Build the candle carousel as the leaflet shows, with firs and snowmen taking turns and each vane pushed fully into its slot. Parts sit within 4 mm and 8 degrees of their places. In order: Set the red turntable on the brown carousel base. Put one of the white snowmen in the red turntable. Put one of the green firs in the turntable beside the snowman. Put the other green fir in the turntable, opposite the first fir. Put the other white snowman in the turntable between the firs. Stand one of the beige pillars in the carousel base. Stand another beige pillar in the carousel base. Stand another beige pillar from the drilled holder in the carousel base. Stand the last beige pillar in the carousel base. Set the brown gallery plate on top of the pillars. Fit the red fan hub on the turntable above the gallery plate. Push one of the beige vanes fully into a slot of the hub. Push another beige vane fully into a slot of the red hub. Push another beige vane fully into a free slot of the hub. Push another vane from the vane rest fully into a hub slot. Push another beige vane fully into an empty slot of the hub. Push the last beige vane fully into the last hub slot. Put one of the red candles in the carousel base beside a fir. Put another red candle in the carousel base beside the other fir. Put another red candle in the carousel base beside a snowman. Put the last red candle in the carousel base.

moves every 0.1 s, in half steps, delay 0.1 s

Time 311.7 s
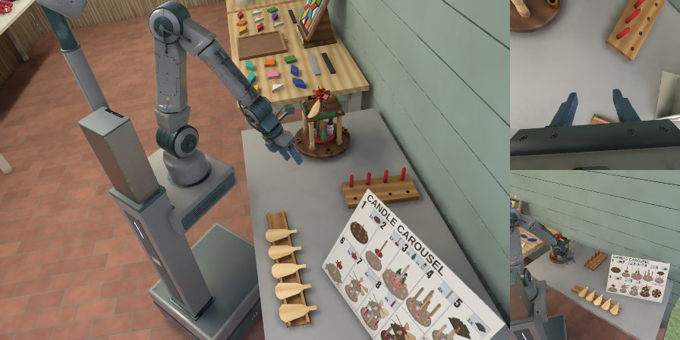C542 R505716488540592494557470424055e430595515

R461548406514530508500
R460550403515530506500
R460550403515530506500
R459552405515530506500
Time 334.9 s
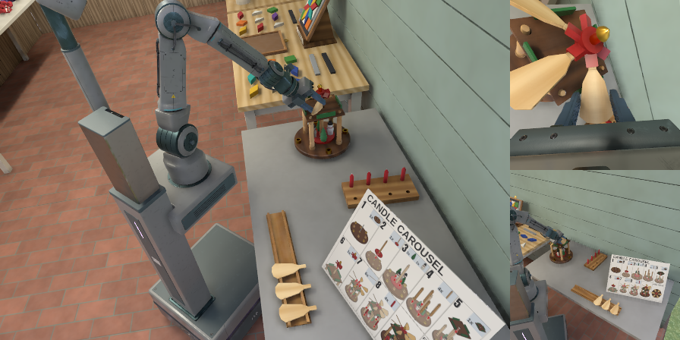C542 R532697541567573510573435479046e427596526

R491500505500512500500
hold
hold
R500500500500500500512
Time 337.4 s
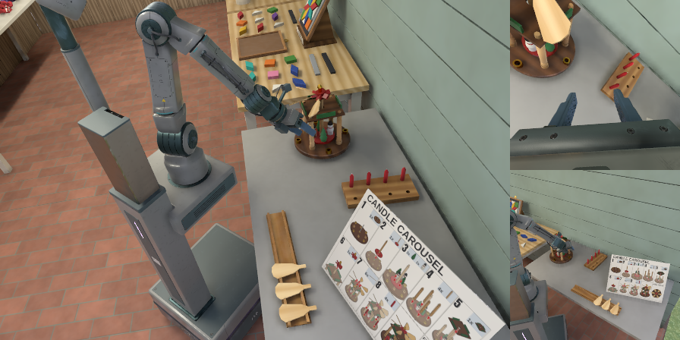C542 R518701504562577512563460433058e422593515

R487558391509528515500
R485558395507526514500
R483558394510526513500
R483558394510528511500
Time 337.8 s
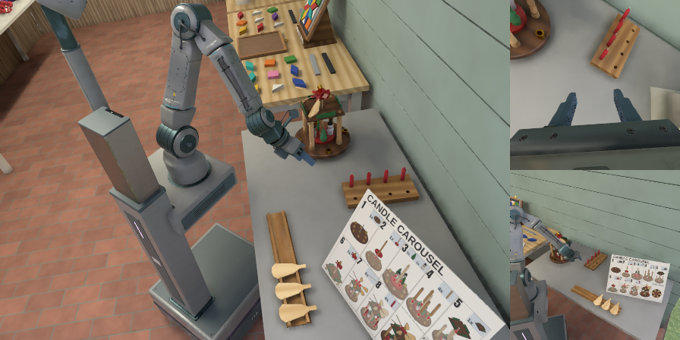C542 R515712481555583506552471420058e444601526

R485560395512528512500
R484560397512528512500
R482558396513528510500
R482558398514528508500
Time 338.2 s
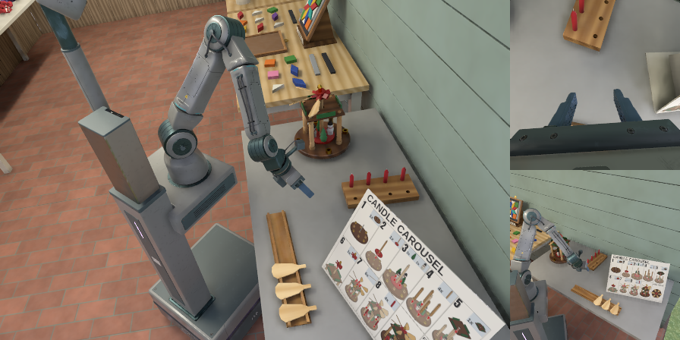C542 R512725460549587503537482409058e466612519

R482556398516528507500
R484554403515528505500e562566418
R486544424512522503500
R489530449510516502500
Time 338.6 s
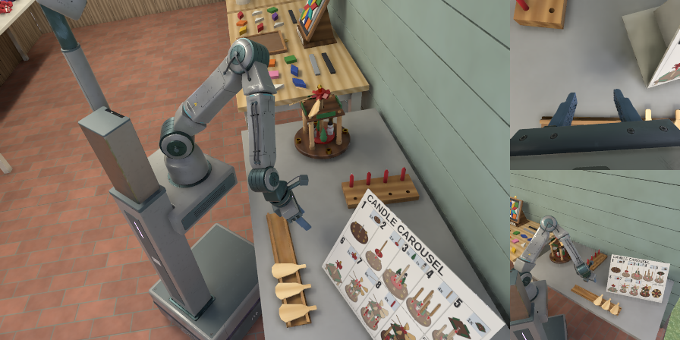C542 R508737439545589503519494402058e481625503

R494514473
hold
hold
hold
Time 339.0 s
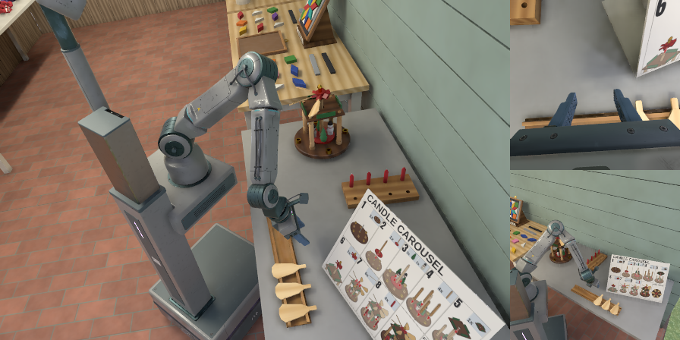C542 R507741432544590505512499401058e485630496

hold
hold
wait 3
B496500500
B484500500
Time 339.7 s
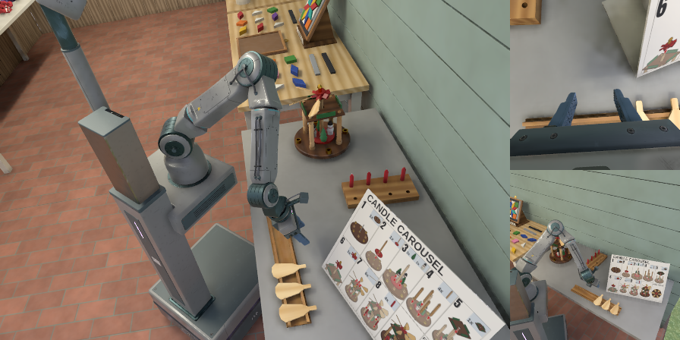C542 R507741432544590504512499401058e484630496

B468500500
B454500498
B447500496
B448501497
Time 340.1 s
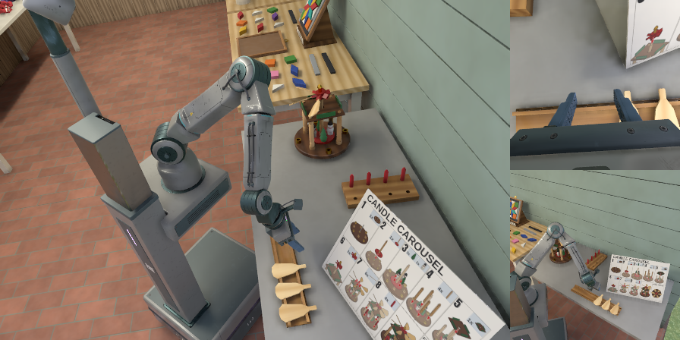C542 R500741424544590504513498401058e478630488

B456501497
B470500499
hold
hold
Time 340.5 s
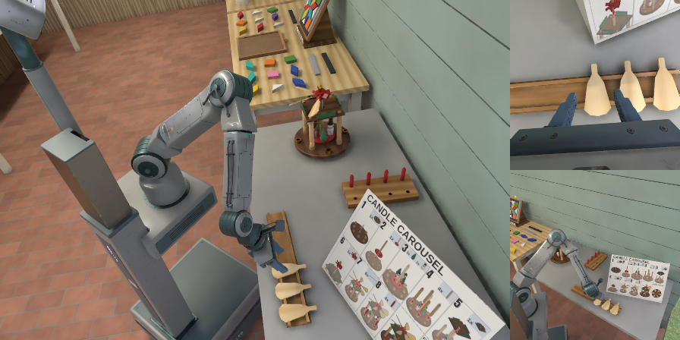C542 R488741408545589504512499401058e466630472

hold
hold
hold
hold
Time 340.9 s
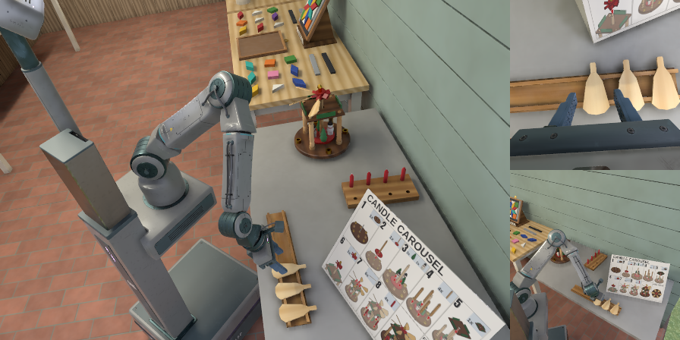C542 R488741409544590504512499401058e466630472

B500500500
Re478478480
Re460458461
Re451452452
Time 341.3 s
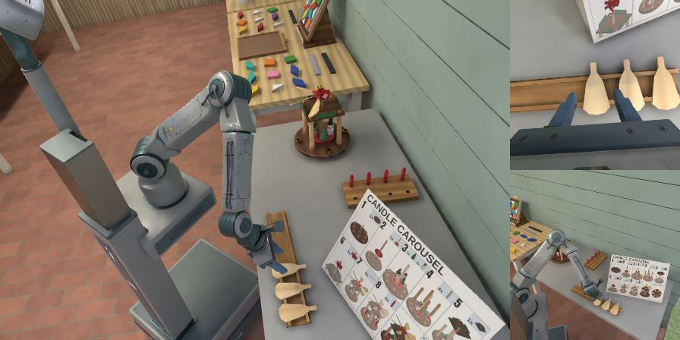C542 R488741409544590504512499401058e465629471

Re450458454
Re450464454
R500498500e452468455
Re466478468
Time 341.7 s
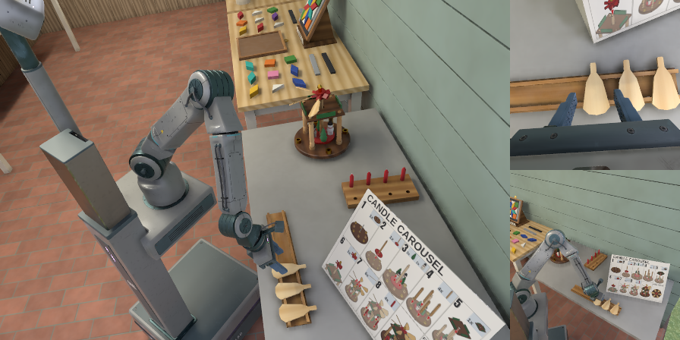C542 R488741409544590504512499401058e455620461

R500498500
hold
hold
R504524502501500494500
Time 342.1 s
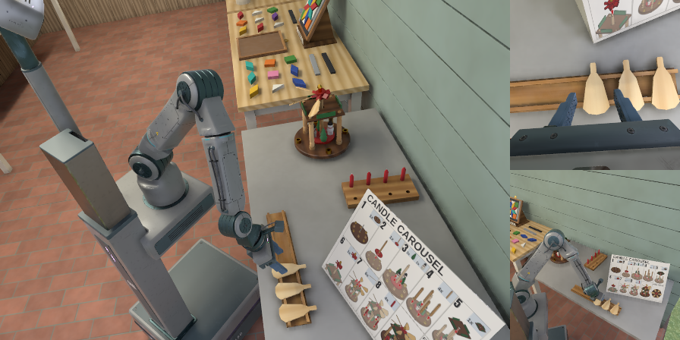C542 R488741409544590504512499401058e450617457

R505546502500500489500
R505558502501500492500
R506550501
R504532502
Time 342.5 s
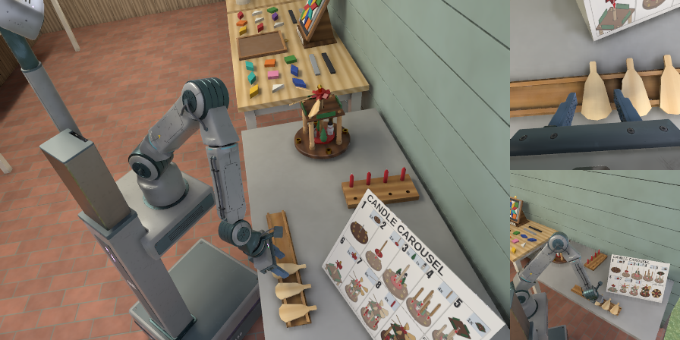C542 R489748409548587505512499401058e454622453

hold
R500500500
hold
R500500500500500500460
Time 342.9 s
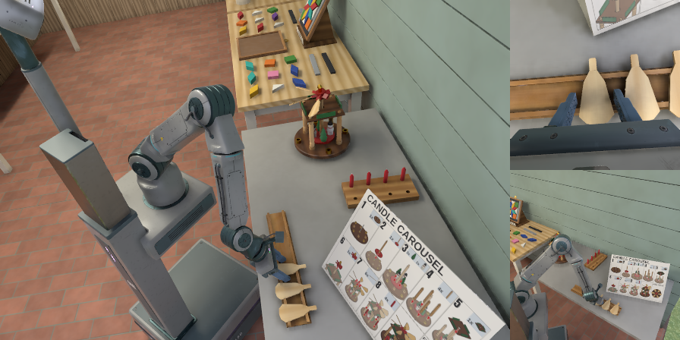C542 R489753409549587505512499401058e456626451

R500500500500500500460
R500500500500500500460
R500500500500500500490
R500496500500500500490
R501480503500500500490
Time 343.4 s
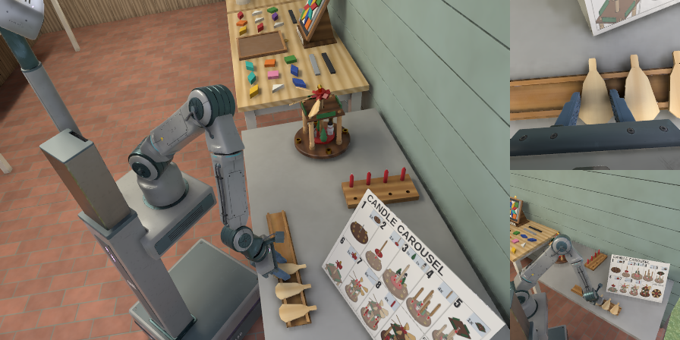C542 R490753409549587505512499401046e456626451

R503462508498496499500
R513448530496486500500
R528444551493476501500
R540448572489466500500
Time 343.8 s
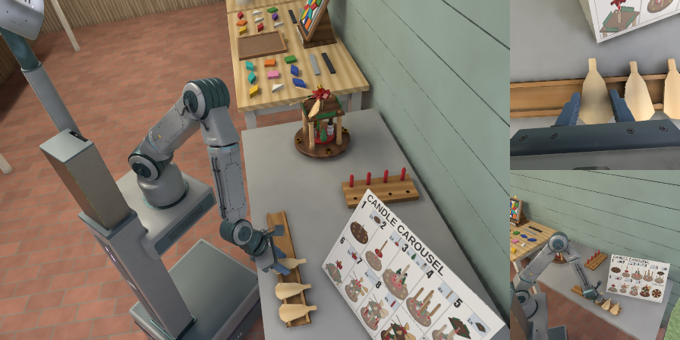C542 R491746411549587506516497401045e453620455

R543456582487462499500
R544462585488460497500
R544466585490460498500
R544468583488460497500
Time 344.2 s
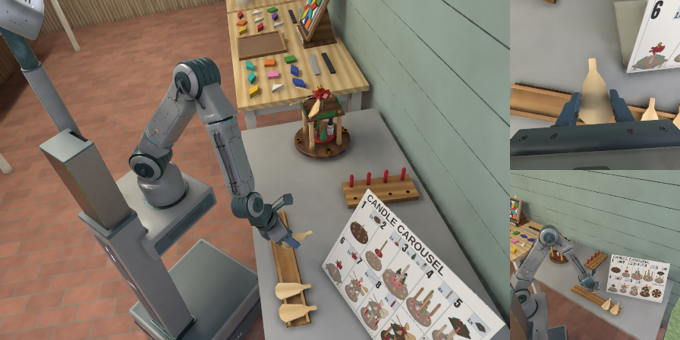C542 R499736427547588511540489409045e448613466

R544468583489460495500
R544468583490462493500
R544468583490462493500
R544468583491460492500
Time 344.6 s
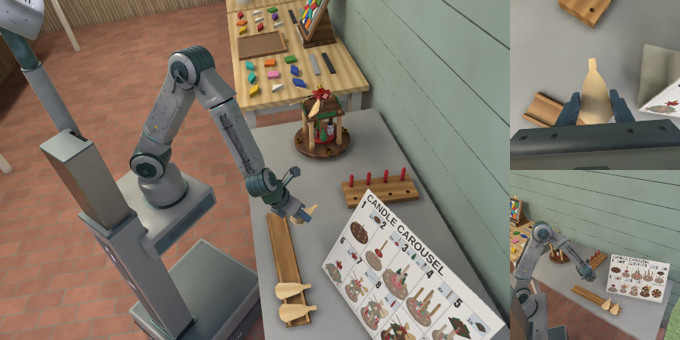C542 R508730444546587517564481425045e445609474

R544470585491460492500
R543470582493462490500
R544470585493460490500
R543470582494460489500
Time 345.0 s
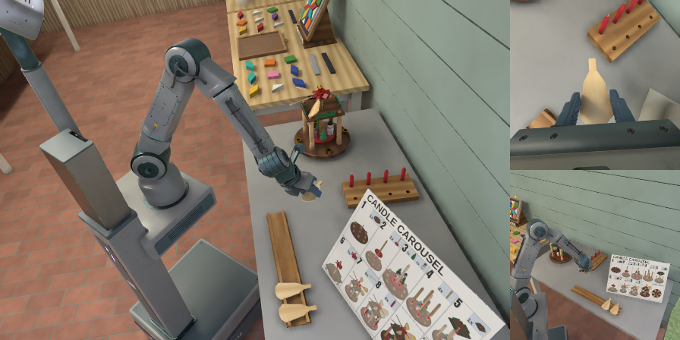C542 R518723462545586524580473447045e442607480

R542470584494460489500
R543470582495462487500
R542470584497462488500
R542470584497462488500
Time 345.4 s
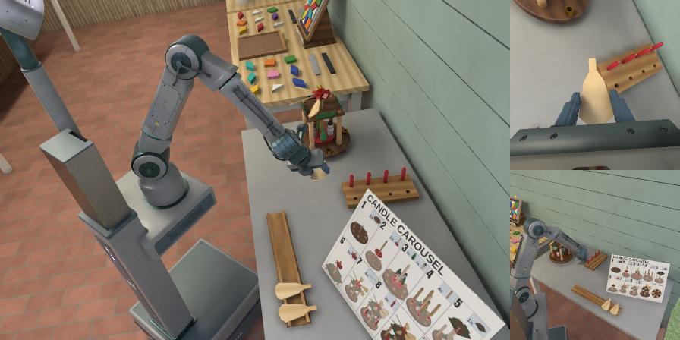C542 R527717479544584533589464473045e442607484

R542470584499460488500
R541470581499460487500e517514521
R541470581499460487500
R540470583501462487500
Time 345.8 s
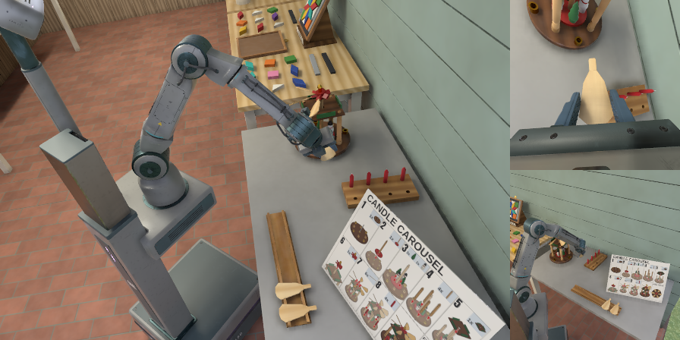C542 R536711496540581543590456499045e445609488

R540470583503462488500
R539472580504462486500
R536472581504460486500
R534472581506460487500
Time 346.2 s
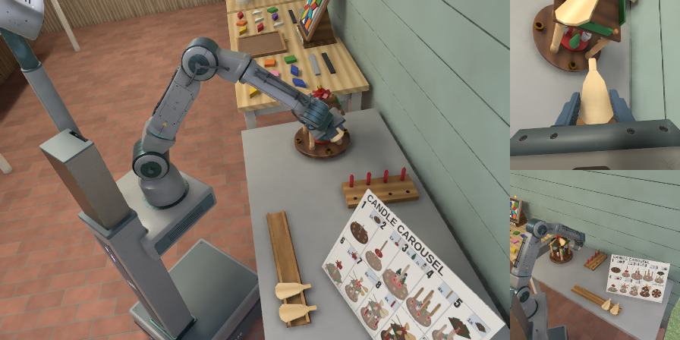C542 R544705513533577554583449523045e450613491

R535472579507462490500
R533472578507462490500
R531472575507462490500
R524478561508470491500
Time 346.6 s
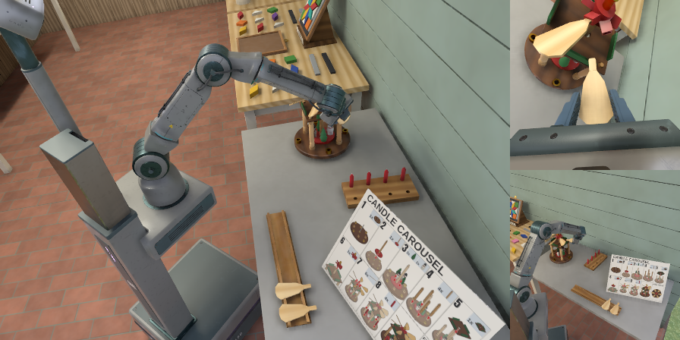C542 R551700530522573564569442543045e457620493

R516486542507478494500
R508492521
R503496508501496498500
hold
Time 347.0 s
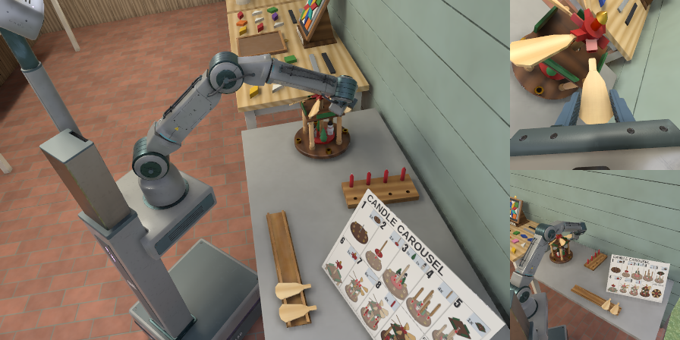C542 R555697539514570570558437551045e463627494

hold
hold
hold
R493498506497500501500
R488498512
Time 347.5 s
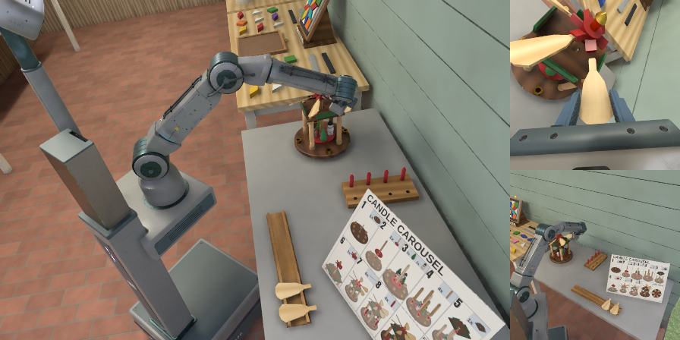C542 R555696539514570570558437551045e463627494

R485498515
R488500512498500499500
R494500508
hold
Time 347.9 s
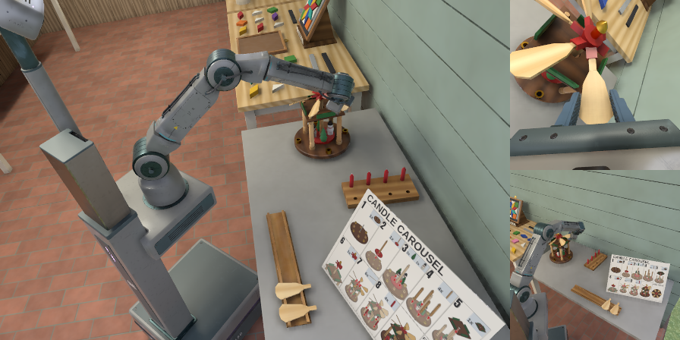C542 R553696542514571569558437552045e461625495

hold
hold
hold
R493500506
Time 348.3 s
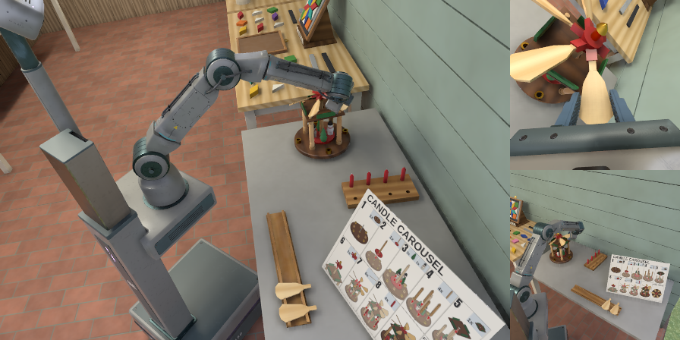C542 R552696542514571569558438553045e461625496

R489500510
R487500514
R490500513e492494514
R489502506500508500500
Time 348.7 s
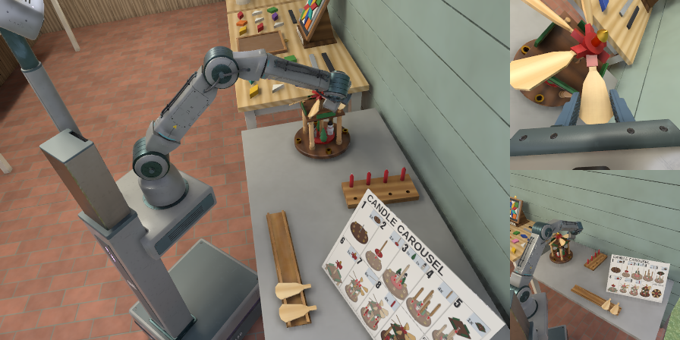C542 R550696544514571569558438553045e460624496

R487500499500516500500
R485498489500526500500
R481498487500532500500
R477500488499536502500
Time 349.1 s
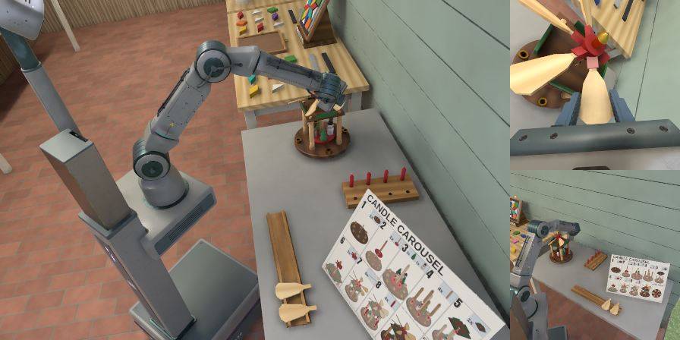C542 R548696544523571567564437544045e455619498

R476500490499538502500
R475500491500538500500
R475500493500536500500
R474498495500536500500
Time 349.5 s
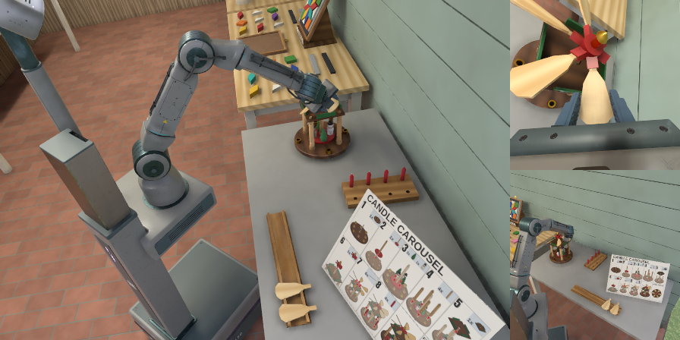C542 R543696541540571558574437525045e445611498

R475500498499536502500
R475500498499538502500
R474500500500538500500
R475500502500536500500
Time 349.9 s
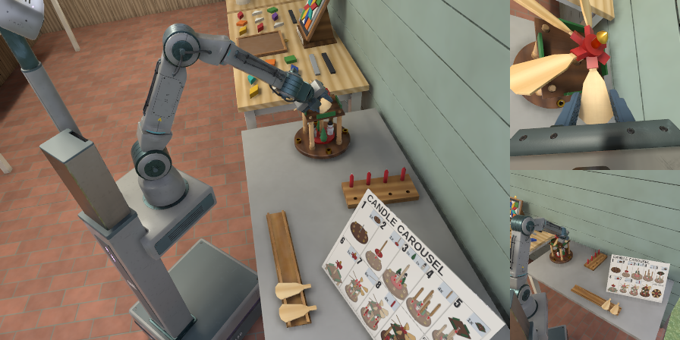C542 R538696540554571545578438504045e435605499

R474500504500536500500
R476500505500536500500
R476502505500536500500
R481502505499528502500
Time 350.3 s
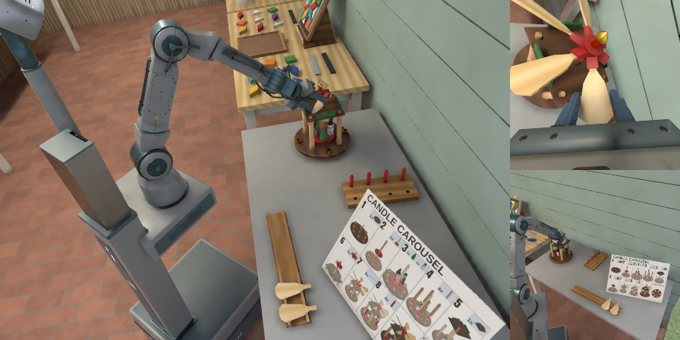C542 R533696541564571530576437484045e428602502

R487500505500520500500
R492500503500510500500
hold
hold
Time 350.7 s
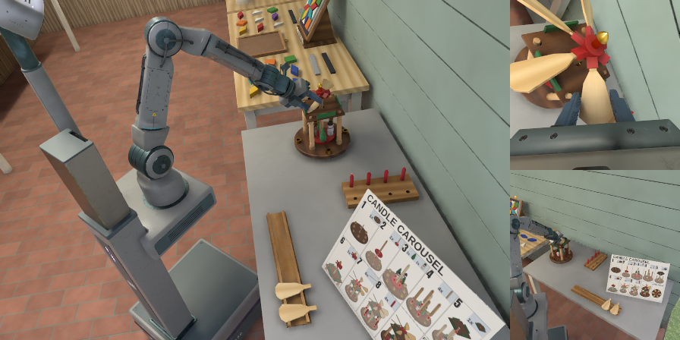C542 R530696542568570522574437474045e422602510

hold
R497504503500500500512
R492506503
R492506503
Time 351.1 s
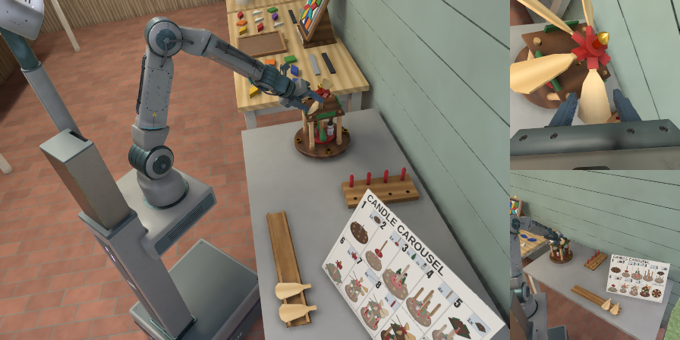C542 R530696542567571522574438474057e422602510

hold
hold
hold
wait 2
R487486494
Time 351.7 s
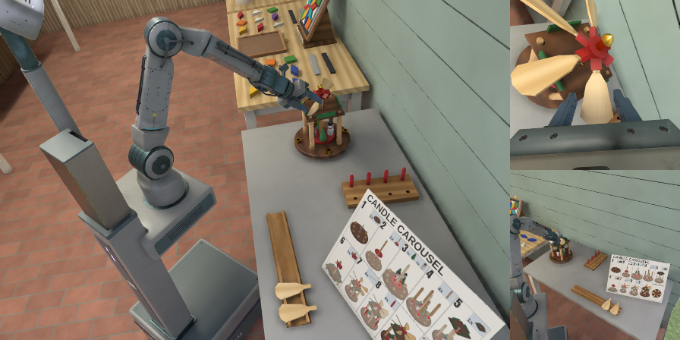C542 R529697542567570522574437474057e422601509

R475474487
R465476469501504503500
R465490445502510505500
R466508417502518510500
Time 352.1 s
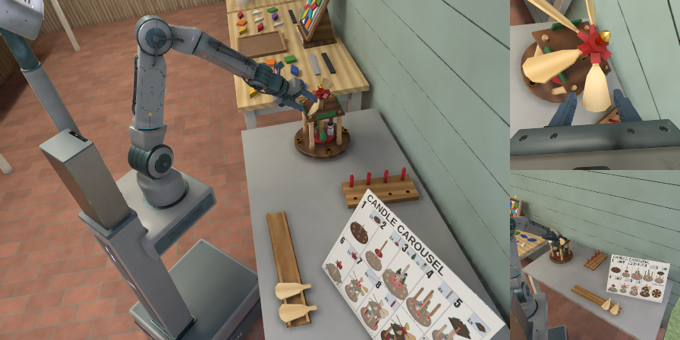C542 R524693538567571521574438473057e416599509

R467520396503522512500
R471532387505524513500e494490469
R475538384507524514500
R476538387508524512500
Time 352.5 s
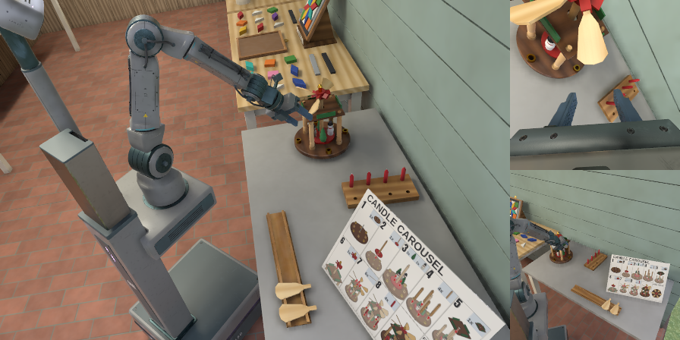C542 R517697517564576513573445459057e412597503

R474538386508524512500
R474540384508526512500
R476542387510524513500
R477540389510524511500
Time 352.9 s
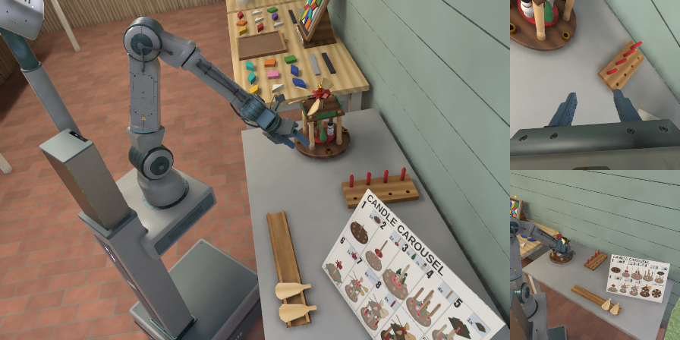C542 R512705493559580507569455444057e414596495

R475540388510524511500
R475538388511524509500
R477540389511524509500
R477540387512524507500e554520491
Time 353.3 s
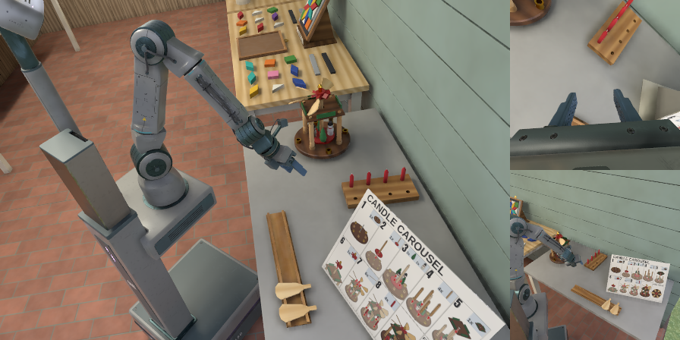C542 R507713470554584505561465429057e420597491

R477540389512524507500
R477538389512524507500
R477538389512524507500
R477538389513524506500
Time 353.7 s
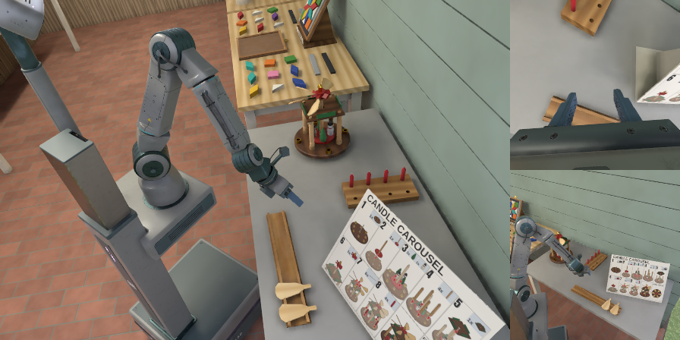C542 R502721447550587503550475417057e432602488

R478538390512522503500
R477538389512522503500
R477538389514524504500
R478538390514524502500
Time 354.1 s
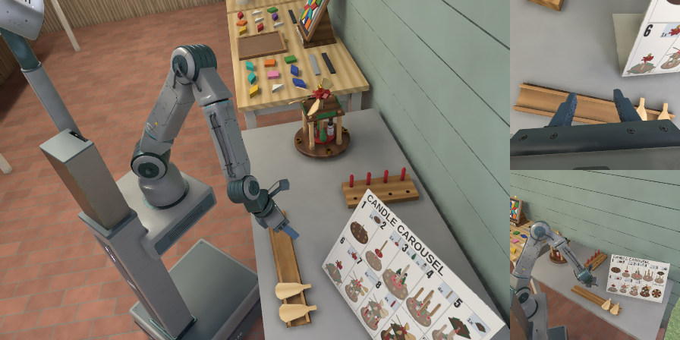C542 R497729425548588504536484408057e446610478

R478538390513524499500
R478538392513524499500
R480538397513522499500
R483532418511518500500
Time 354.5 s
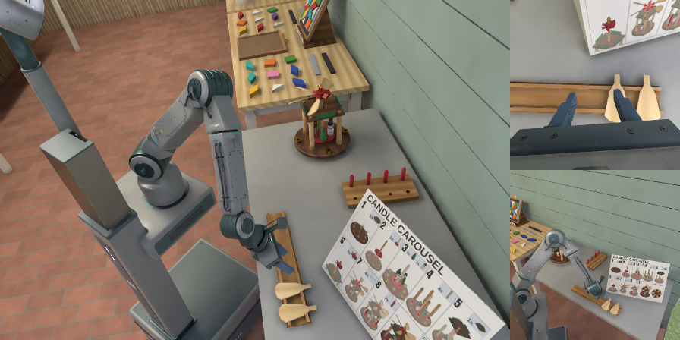C542 R492737402548587504520494402057e456621462

R488522442507514499500
R495508472503508499500
R498502490
R500500500500500500500
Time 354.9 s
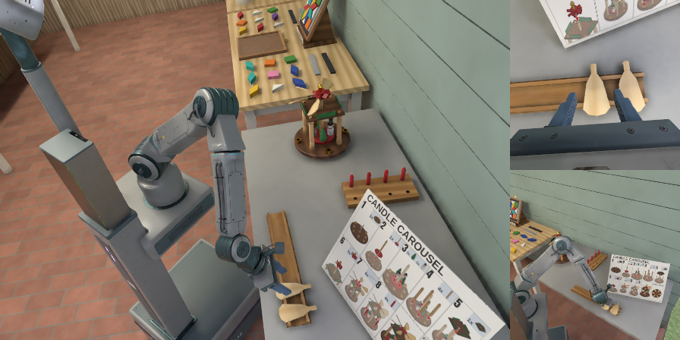C542 R490741392549587505512498401057e458628452

hold
R502504501
R504522502
R505544502
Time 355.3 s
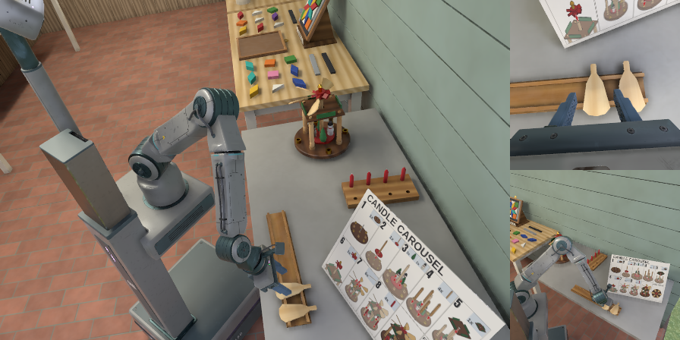C542 R490742392549587505512499401057e459628452

R506556501
R506550501e523538488
R504530500
R502512501
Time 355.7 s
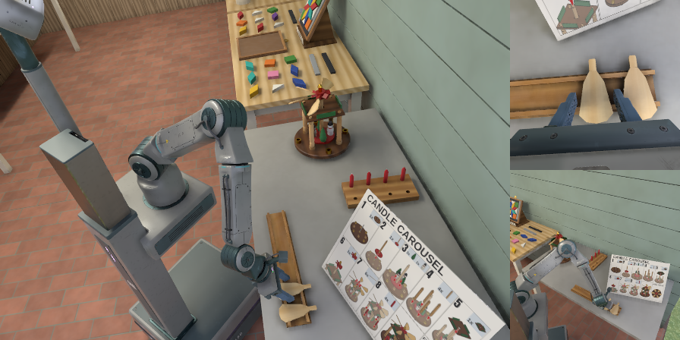C542 R491752392549587505512499401057e462635449

hold
hold
R499500502500500500460
R499500502500500500460
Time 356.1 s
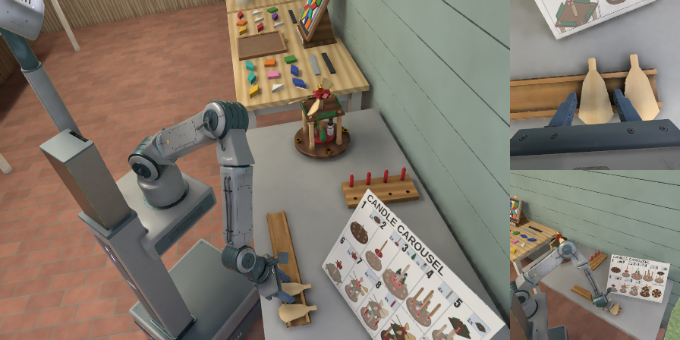C542 R492753392549587505512499401057e463636448

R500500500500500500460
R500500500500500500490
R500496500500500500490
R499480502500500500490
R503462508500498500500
